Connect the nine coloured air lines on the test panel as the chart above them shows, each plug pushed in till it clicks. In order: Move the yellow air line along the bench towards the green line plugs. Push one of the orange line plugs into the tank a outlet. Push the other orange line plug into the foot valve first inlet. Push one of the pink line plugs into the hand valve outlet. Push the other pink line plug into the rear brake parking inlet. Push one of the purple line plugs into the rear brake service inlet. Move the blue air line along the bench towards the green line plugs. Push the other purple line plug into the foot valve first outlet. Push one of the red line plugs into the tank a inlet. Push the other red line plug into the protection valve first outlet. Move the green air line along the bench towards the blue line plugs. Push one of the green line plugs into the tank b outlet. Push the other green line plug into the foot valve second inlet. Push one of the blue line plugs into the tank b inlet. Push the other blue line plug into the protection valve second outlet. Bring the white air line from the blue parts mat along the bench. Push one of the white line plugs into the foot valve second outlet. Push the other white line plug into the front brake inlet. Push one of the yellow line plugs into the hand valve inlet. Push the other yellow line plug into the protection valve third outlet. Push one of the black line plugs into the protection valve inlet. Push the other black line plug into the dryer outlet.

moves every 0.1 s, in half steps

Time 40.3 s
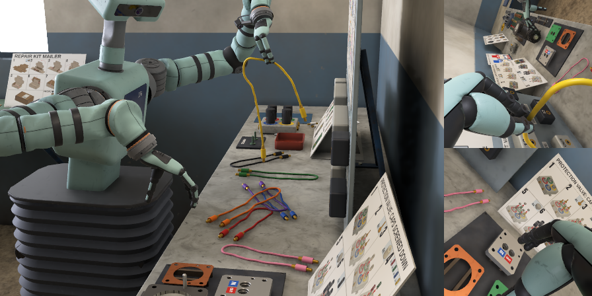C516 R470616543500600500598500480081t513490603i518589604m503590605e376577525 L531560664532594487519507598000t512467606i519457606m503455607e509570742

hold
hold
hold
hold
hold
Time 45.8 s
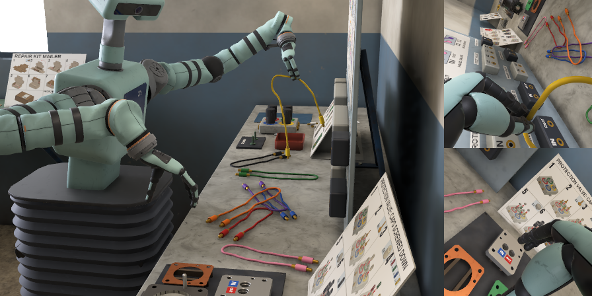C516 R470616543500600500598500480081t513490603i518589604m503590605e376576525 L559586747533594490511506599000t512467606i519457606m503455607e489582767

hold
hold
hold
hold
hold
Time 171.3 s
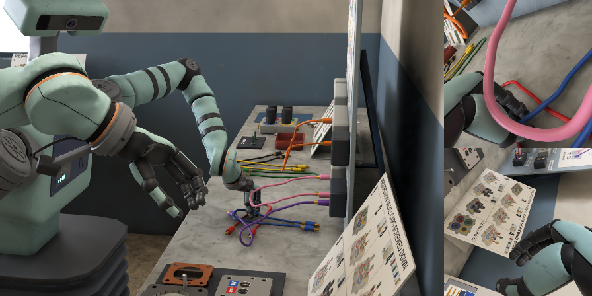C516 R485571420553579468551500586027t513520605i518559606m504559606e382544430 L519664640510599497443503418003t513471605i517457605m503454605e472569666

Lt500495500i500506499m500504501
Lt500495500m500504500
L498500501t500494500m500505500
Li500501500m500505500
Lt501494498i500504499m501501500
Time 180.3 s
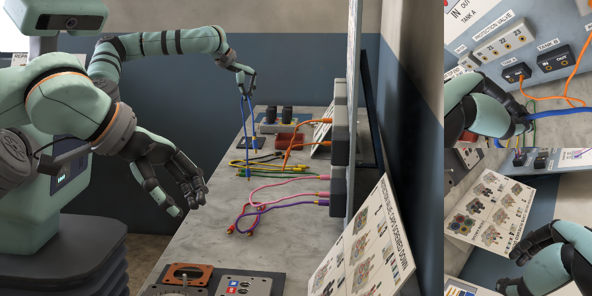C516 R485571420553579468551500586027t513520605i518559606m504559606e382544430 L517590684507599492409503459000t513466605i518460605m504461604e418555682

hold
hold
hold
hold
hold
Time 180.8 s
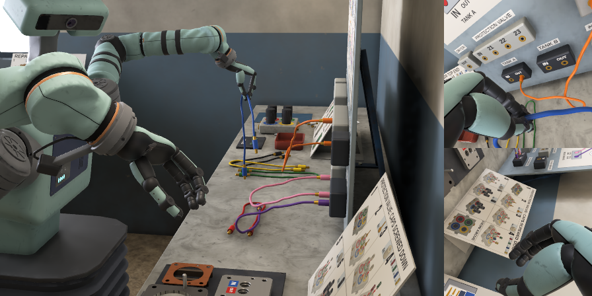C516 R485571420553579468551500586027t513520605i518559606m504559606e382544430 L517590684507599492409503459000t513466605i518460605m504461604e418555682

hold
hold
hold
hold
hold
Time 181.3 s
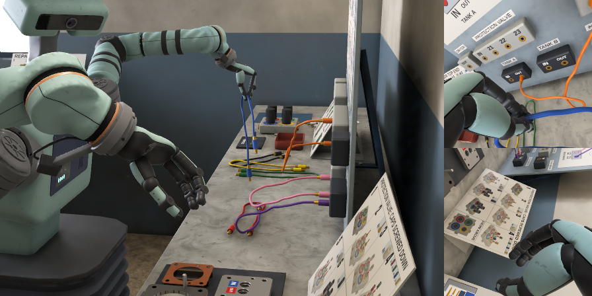C516 R485571420553579468551500586027t513520605i518559606m504559606e382544430 L517590684507599492409503459000t513466605i518460605m504461604e418555682

hold
hold
hold
hold
hold
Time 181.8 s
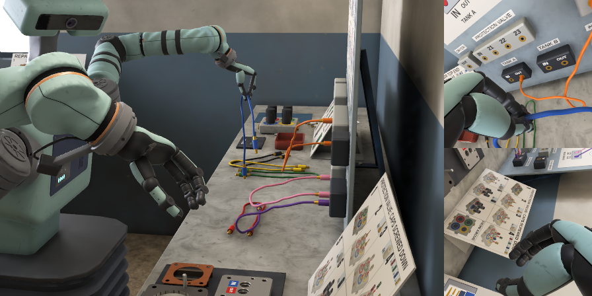C516 R485571420553579468551500586027t513520605i518559606m504559606e382544430 L517590684507599492409503459000t513466605i518460605m504461604e418555682

hold
hold
hold
hold
hold
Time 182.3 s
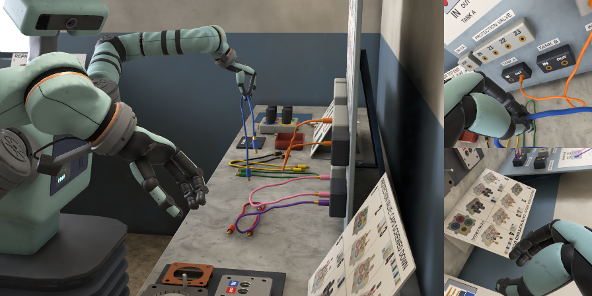C516 R485571420553579468551500586027t513520605i518559606m504559606e382544430 L517590684507599492409503459000t513466605i518460605m504461604e418555682

hold
hold
hold
hold
hold
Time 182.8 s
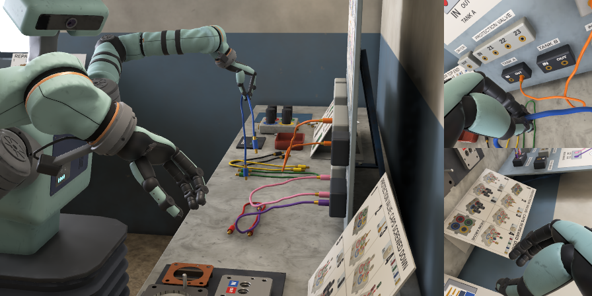C516 R485571420553579468551500586027t513520605i518559606m504559606e382544430 L517590684507599492409503459000t513466605i518460605m504461604e418555682

hold
hold
hold
hold
hold
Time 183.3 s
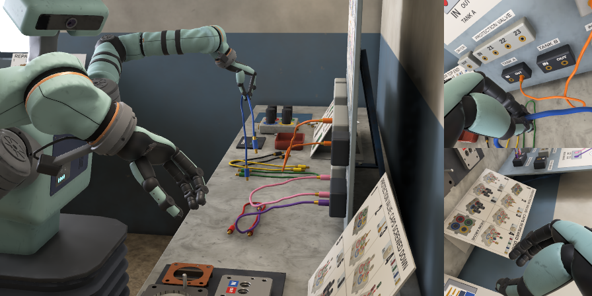C516 R485571420553579468551500586027t513520605i518559606m504559606e382544430 L517590684507599492409503459000t513466605i518460605m504461604e418555682

hold
hold
hold
hold
hold
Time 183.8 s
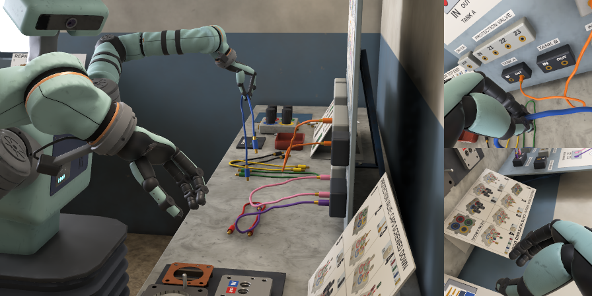C516 R485571420553579468551500586027t513520605i518559606m504559606e382544430 L517590684507599492409503459000t513466605i518460605m504461604e418555682

hold
hold
hold
hold
hold
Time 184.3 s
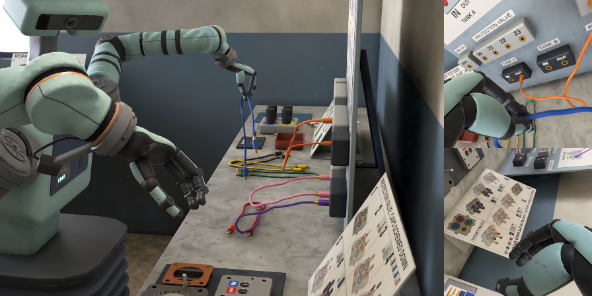C516 R485571420553579468551500586027t513520605i518559606m504559606e382544430 L517590684507599492409503459000t513466605i518460605m504461604e418555682

hold
hold
hold
hold
hold
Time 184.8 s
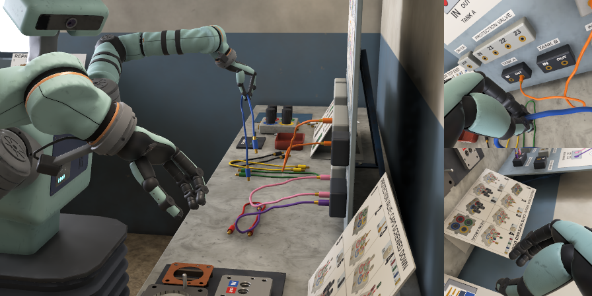C516 R485571420553579468551500586027t513520605i518559606m504559606e382544430 L517590684507599492409503459000t513466605i518460605m504461604e418555682

hold
hold
hold
hold
hold
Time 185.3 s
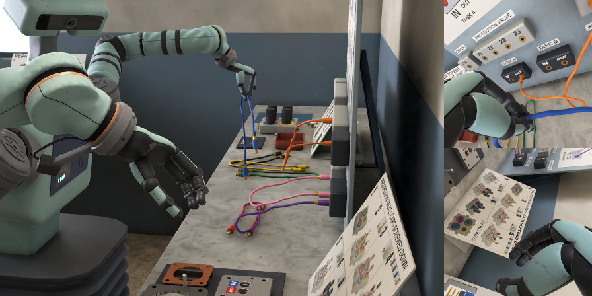C516 R485571420553579468551500586027t513520605i518559606m504559606e382544430 L517590684507599492409503459000t513466605i518460605m504461604e418555682

hold
hold
hold
hold
hold
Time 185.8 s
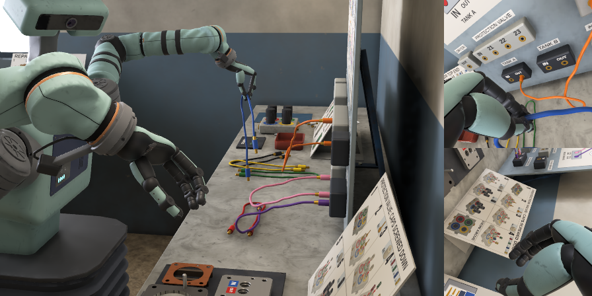C516 R485571420553579468551500586027t513520605i518559606m504559606e382544430 L517590684507599492409503459000t513466605i518460605m504461604e418555682

hold
hold
hold
hold
hold
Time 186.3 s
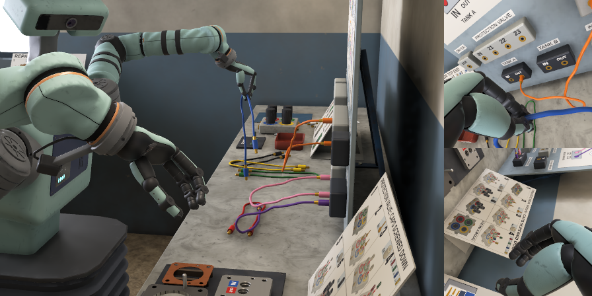C516 R485571420553579468551500586027t513520605i518559606m504559606e382544430 L517590684507599492409503459000t513466605i518460605m504461604e418555682

hold
hold
hold
hold
hold
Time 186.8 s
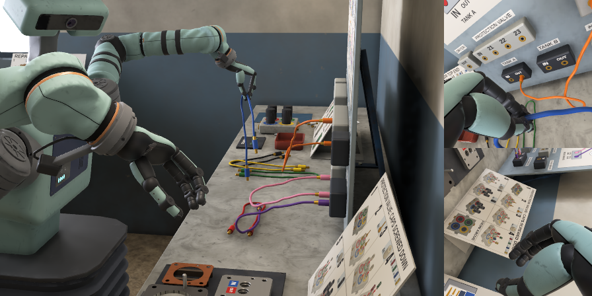C516 R485571420553579468551500586027t513520605i518559606m504559606e382544430 L517590684507599492409503459000t513466605i518460605m504461604e418555682

hold
hold
hold
hold
hold
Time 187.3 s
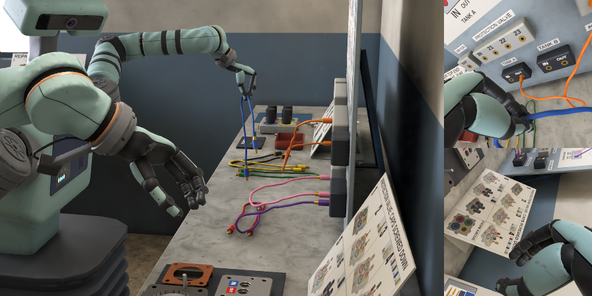C516 R485571420553579468551500586027t513520605i518559606m504559606e382544430 L517590684507599492409503459000t513466605i518460605m504461604e418555682

hold
hold
hold
hold
hold
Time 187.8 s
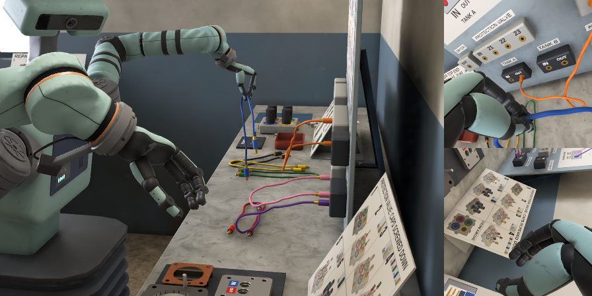C516 R485571420553579468551500586027t513520605i518559606m504559606e382544430 L517590684507599492409503459000t513466605i518460605m504461604e418555682

hold
hold
L502506487500496500500
L508514474500492500500
L513522462500488500500
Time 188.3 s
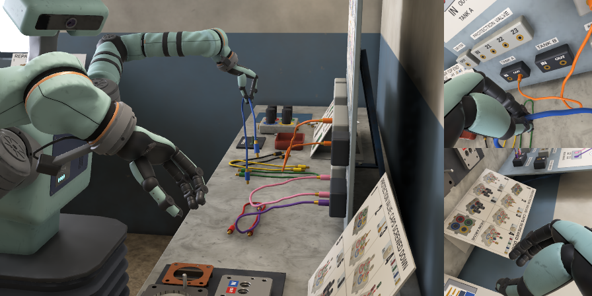C516 R485571420553579468551500586027t513520605i518559606m504559606e382544430 L518593680508599492411503455000t513465605i518460605m504461604e420554682

L516530456500484500500
L515532459500482500500
L514532464499484498500
L512534474499486498500
L509534488500488500500t501489496i499509496
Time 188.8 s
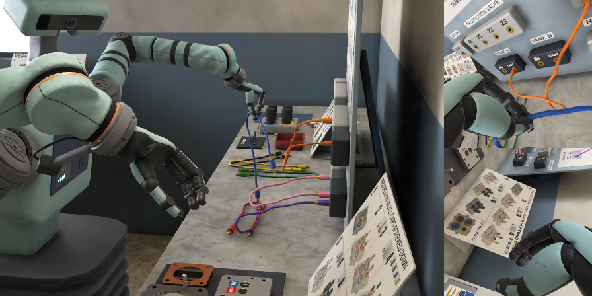C516 R485571420553579468551500586027t513520605i518559606m504559606e382543430 L523603671509599493418504442000t513465605i518460605m504461604e427553681

L507532500500492500500t501492497i499506497m500501500
L504532514500496500500t501493498i499506498m500500501
L502532527500498500500
L500532535500496500500
L498532543m500501499
